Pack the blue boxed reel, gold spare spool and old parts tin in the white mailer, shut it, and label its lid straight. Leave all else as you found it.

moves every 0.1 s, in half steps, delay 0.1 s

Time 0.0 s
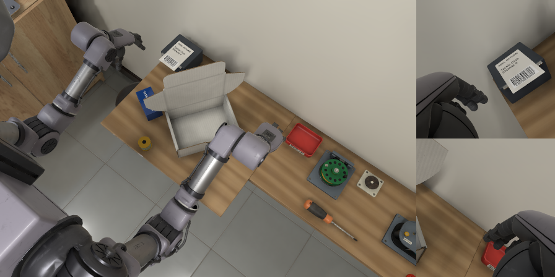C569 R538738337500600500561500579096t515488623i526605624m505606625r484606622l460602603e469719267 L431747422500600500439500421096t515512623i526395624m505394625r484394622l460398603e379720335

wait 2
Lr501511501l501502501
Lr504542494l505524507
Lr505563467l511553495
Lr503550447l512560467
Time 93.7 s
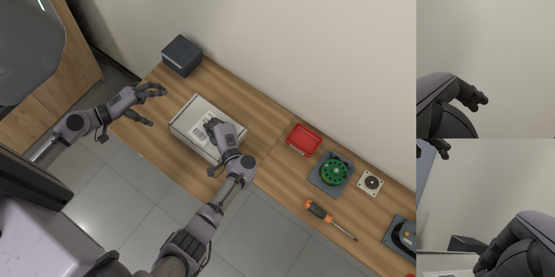C569 R500759360454568558501436576000t515543624i521552626m505549624r488541560l473539555e484704256 L460726362582557509461566436096t515511623i526396625m505395626r489460566l473462559e363705278

R480496477t501506498i500494498m500498499r500500501l500500501
R485510481t501508497m500498498
R493518492t501509497i499493497m500497498r500500499l500501500
R499506498t501510496m500496498l500500499
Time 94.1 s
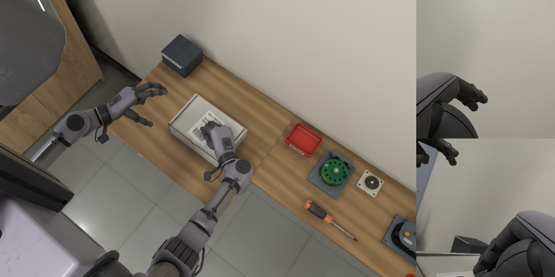C569 R496759356454568558501436577000t515542624i521551626m505548624r488541561l473539555e480706252 L460726362582557509461566436096t515512623i526394624m505394626r489460566l473462559e363705278

R498492497t501505499i499494498m500496500
R489490485l500499500
R483496478t501505498i500495498m500498499r500500501l500500501
R485510481t500505498i500496498m500500498l500500501
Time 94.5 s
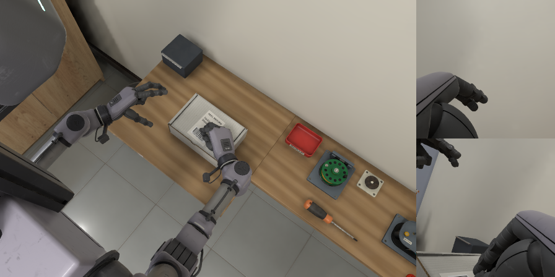C569 R496758355454568558501436577000t515542624i521551626m505547625r488541560l473539554e478707250 L460726362582557509461566436096t515512623i526394624m505394626r489460566l473462559e363705278

R492518493t501506498r500500502l500500501
R499506498t501511497i499493498m500497498r500500501
R498492497t500505499i499493498m500495500r500500499
R490490487r500500499
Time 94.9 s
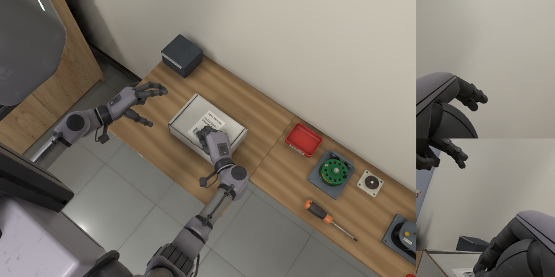C569 R494760352454567558501435576000t515543624i521552626m505549624r489541561l473539555e477707248 L460726362582557509461566436096t515512623i526394624m505394626r489460566l473462559e363705278

R482494480t501503499i500496498m500500499r500500501
R486508483t501502499i500499499m500502499l500500501
R493514492m500502500r500499503l500499502
R500512500t501507498i500498499m500499500
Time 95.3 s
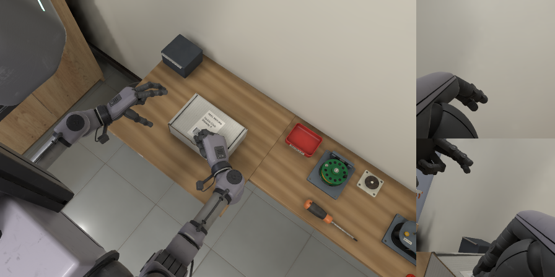C569 R491759349454568558502436577000t515540625i521550625m505549624r489541562l473539556e473708244 L460726362582557509461566436096t515512623i526394624m505394626r489460566l473462559e363705278

R500510500t501511497i500495498m500496498r500500501l500499500
Rt501512496i499492497m500493497r500501498l500501498
Rt500506498i499493498m500494499
hold
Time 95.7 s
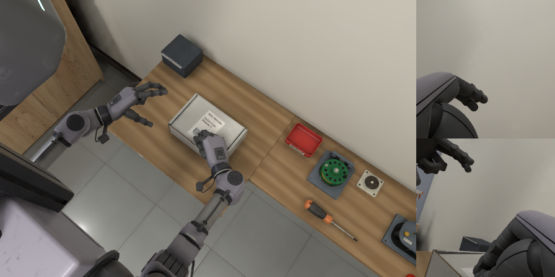C569 R491760349454567558502435576000t515543624i521551626m505549625r489541563l473538556e474708245 L460726362582557509461566436096t515512623i526394624m505394626r489460566l473462559e363705278

R499502498t501505498i500494498m500496499
R499484498t500499499i500504501m500504500r500499501l500499501
R502462496t500501499i500500499m500502499r500499503l500499503
R518440487t500497500i500501498m500508500r500499504l500499504
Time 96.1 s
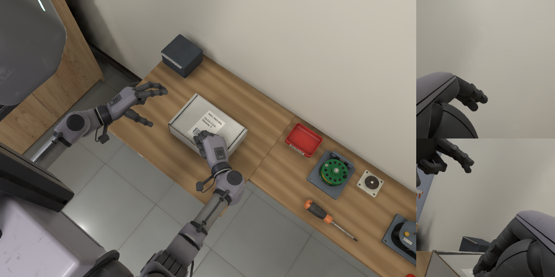C569 R491759349454568558501436577000t515541624i521552626m505548625r489541562l473538555e473708244 L460726362582557509461566436096t515512623i526394624m505394626r489460566l473462559e363705278

R535430473t500493501i500503498m500510500
R545428463t500490501i501510501m500512501r500500502
R551428460t500489500i501514501m500511500
R552432461t500488500i501514501m500511500
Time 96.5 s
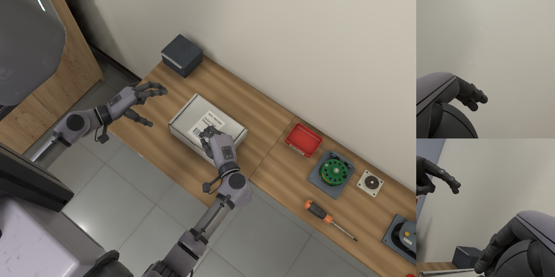C569 R497744344454568558501436577008t515535624i521556625m505559625r489540566l473537559e472709237 L460726362582557509461566436096t515512623i526394624m505394626r489460566l473462559e363705278

R548436463t500488500i501512500m500511500
R536452470t500488500i501511500m500511500
R523468480t500489500i501511500m500511500
R511484491t500489500i501511500m500511500
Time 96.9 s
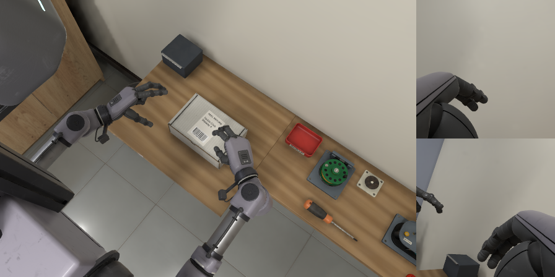C569 R506732337454568557501436577034t515523624i523571626m505571625r489540566l473537559e480709228 L460726362582557509461566436096t515512623i526394624m505394626r489460566l473462559e363705278

Rt500489500i501511500m500511500
Rt500488500i501511500m500511500
R500500500t500488500i501511500m500511500
Rt500489500i501511500m500511500
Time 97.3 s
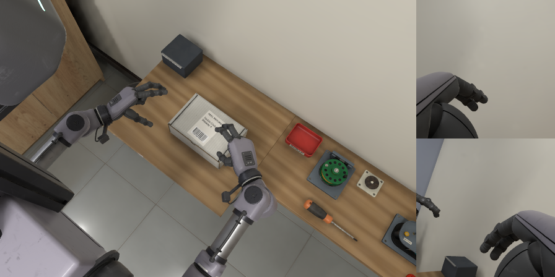C569 R509730335454568558501436577066t515507625i524587626m505587625r489540566l473537559e482709227 L460726362582557509461566436096t515512623i526394624m505394626r489460566l473462559e363705278

Rt500489500i501510500m500511500
Rt500490499m500511500
Rt500492498i501506499m500508500
Ri500505499
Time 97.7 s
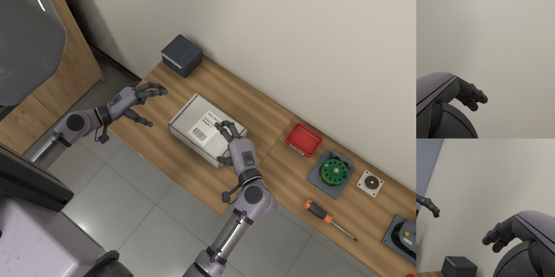C569 R509729335454568558501436577095t515492624i525601626m505602625r489540566l473537559e482709227 L460726362582557509461566436096t515512623i526394624m505394626r489460566l473462559e363705278

hold
hold
hold
hold
